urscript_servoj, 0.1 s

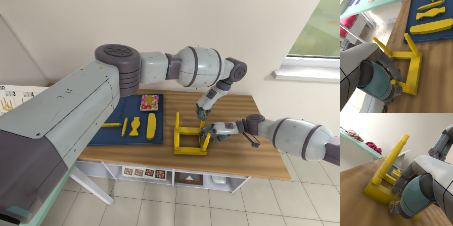R joints 80 52 -91 84 -20 52 69, 631 -141 35, -2 57 -82, -5 82 57, 18, tips 21 38 153, 30 77 154, 6 77 155. L joints 107 1 -101 67 99 -104 -162, 703 -122 155, 11 -13 -99, 66 -73 17, 4, tips 22 -48 153, 34 -73 154, 8 -71 154. Torso joints 497. Base. Head 6 46. Camera 183 8 686, 69 7 -72, 10 -99 0
servoj([1.3959, 0.9051, -1.5919, 1.4665, -0.3571, 0.9134, 1.2100]) # right
rq_move(216) # right
set_thumb([0.021, 0.038, 0.153]) # right
set_index([0.030, 0.077, 0.154]) # right
set_middle([0.006, 0.077, 0.155]) # right
servoj([1.8589, 0.0228, -1.7634, 1.1640, 1.7335, -1.8152, -2.8261]) # left
rq_move(247) # left
set_thumb([0.022, -0.048, 0.153]) # left
set_index([0.034, -0.073, 0.154]) # left
set_middle([0.008, -0.071, 0.154]) # left
set_torso([0.497])
set_base([0.000, 0.000, 0.0000])
set_head([0.1051, 0.8032])

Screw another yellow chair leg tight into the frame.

servoj([1.3982, 0.9003, -1.6010, 1.4599, -0.3660, 0.9068, 1.2199]) # right
rq_move(223) # right
set_thumb([0.021, 0.039, 0.153]) # right
set_middle([0.007, 0.071, 0.152]) # right
servoj([1.8658, 0.0190, -1.7683, 1.1695, 1.7203, -1.8220, -2.8396]) # left
rq_move(245) # left
set_thumb([0.022, -0.047, 0.153]) # left
set_index([0.033, -0.073, 0.154]) # left
set_middle([0.008, -0.072, 0.154]) # left
